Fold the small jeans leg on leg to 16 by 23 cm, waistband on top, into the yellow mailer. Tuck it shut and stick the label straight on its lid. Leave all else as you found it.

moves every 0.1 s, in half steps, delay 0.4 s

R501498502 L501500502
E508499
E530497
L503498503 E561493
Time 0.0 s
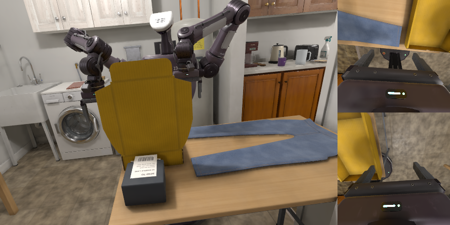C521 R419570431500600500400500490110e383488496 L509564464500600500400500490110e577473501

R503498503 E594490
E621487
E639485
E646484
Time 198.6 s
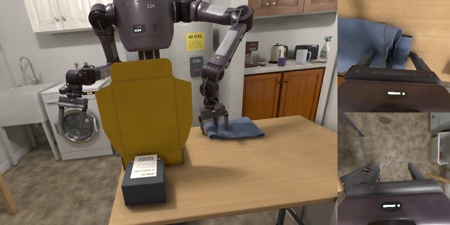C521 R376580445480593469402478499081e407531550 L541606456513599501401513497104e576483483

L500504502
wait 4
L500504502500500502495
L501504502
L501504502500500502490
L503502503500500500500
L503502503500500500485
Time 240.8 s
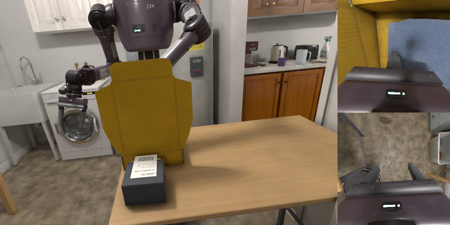C521 R375580445480593469402478499081e407531550 L469602415504591458497542591000e523490459

L503500486
L504498491
L502498499
hold
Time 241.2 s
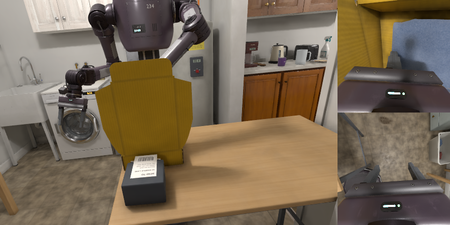C521 R375580445480593469402478499081e407531550 L470602411504591459497542591000e523490460

hold
hold
hold
L503500503
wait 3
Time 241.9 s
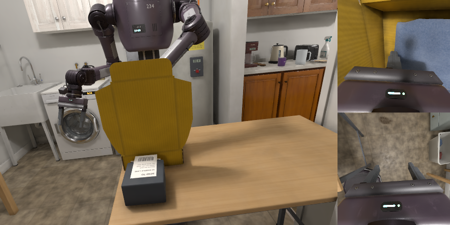C521 R375580445480593469402478499081e407531550 L470602410504591458497542591000e522491460

L501486502
L501474502
L501474502500500498500
L501480504502500499500
L499486514504500501500
L501490523504500501500e503490497
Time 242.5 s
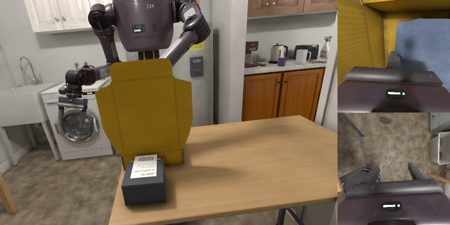C521 R375580445480593469402478499081e407531550 L470600410504591458497542591000e523490459

L501494531504500501500
L499496537504500501500
L497496536504500501500
L498498533504500499500
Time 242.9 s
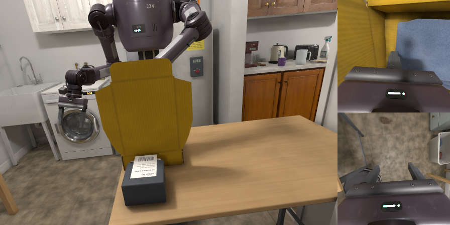C521 R375580445480593469402478499081e407531550 L470597411504592460497540592000e524488459

L501504523504500499500
L499512514
L500520510502498500500
L500524508502500500500
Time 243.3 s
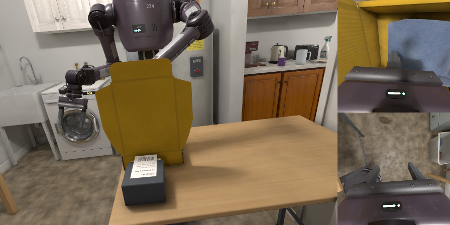C521 R375580445480593469402478499081e407531550 L469596419504593463497537593000e526487458

L503516505
L503504503
hold
hold
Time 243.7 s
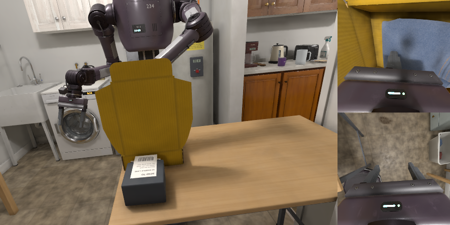C521 R375580445480593469402478499081e407531550 L469600421504594465496535594000e525489459

L501500502
L501502502
L501504502
L501506502
L501506502
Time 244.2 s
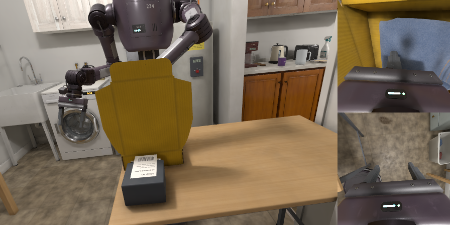C521 R375580445480593469402478499081e407531550 L469601422504594465497535594000e525490459

L502506500501500502500
L502506500
L501506502
L501506502
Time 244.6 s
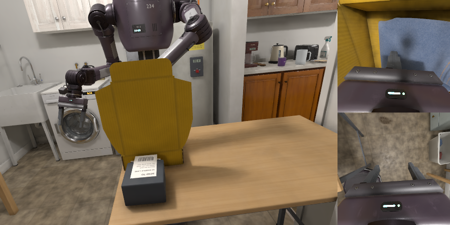C521 R375580445480593469402478499081e407531550 L469602422504594465497535594000e525491460

L501506502
L501508502
L501510502
L501498502
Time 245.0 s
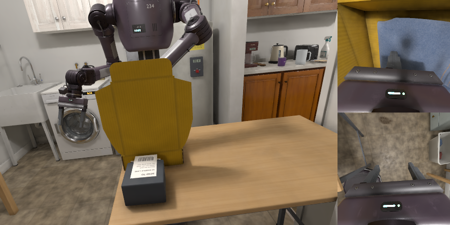C521 R375580445480593469402478499081e407531550 L469604422503594466496534594000e525491460

hold
hold
hold
hold
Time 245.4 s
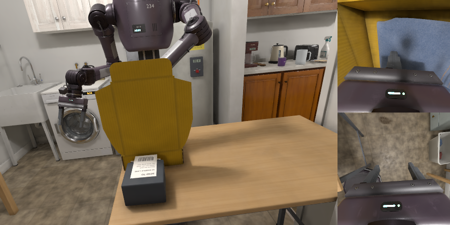C521 R375580445480593469402478499081e407531550 L469604422503594466496534594000e524492460

hold
L502502499
L501502494498498500500
L502500492
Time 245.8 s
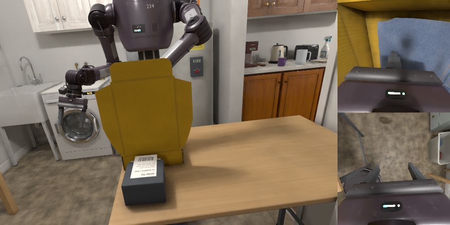C521 R375580445480593469402478499081e407531550 L469604422503594466496534594000e525492460

L502500492498500500500
L502502492
L504502491496500501500
L504502493
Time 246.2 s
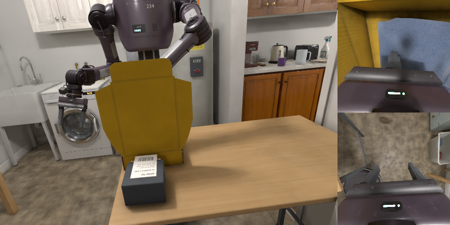C521 R375580445480593469402478499081e407531550 L469604421503594466496535594000e524492460

L502500492498500500500
L502500492498500500500
L502502492
L503502495498500500500
